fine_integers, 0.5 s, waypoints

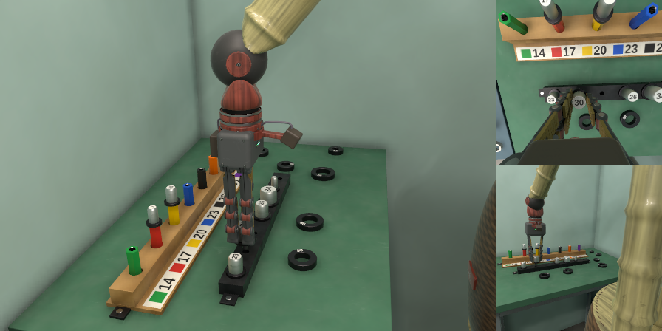R 604 159 871, 1 1 -100, 0 -100 -1, 28. Camera 419 789 1268, 24 -88 -40, -97 -25 -3
60373,15939,87136,-31340,9,-124,2845

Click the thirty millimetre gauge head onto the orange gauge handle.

69267,-569,93205,-31405,6,-135,1894
